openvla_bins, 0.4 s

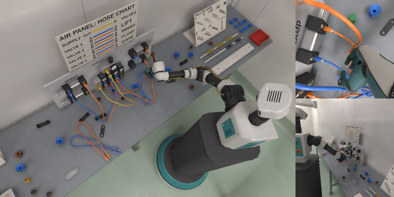R -36 -187 1545, -82 25 52, 51 -11 85, 9, tips 18 30 107, 18 64 108, 7 43 74, -10 40 66, -22 39 60. Base. Camera 2301, 11 -42 -90

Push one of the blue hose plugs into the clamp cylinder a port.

144 137 116 172 148 136 30 128 127 128 128 130 128 128 128 128 128 128 128 128 128 128 128 128 128
